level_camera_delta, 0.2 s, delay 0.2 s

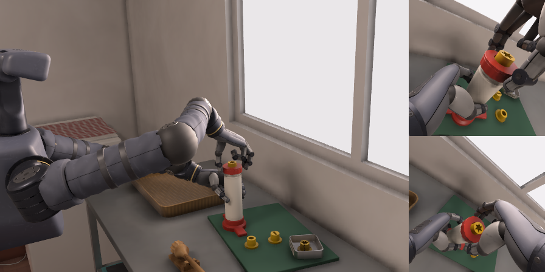R 61 512 1335, 0 100 0, 94 0 35, 66, tips 15 6 124, 23 87 125, 7 87 126, -10 40 63, -22 39 57. L 64 609 1334, 50 50 -71, -82 0 -58, 44, tips 15 -15 124, 24 -72 125, 6 -75 125, -10 -43 56, -22 -42 51. Base. Camera 725, -1 29 96, 100 5 0

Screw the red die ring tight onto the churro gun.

R501501501500415500499t500500500i500500500m500500500r500500502l501500502 L501504501500500501485t504454484i497521493m499522493r500500500l500500500 B500500500
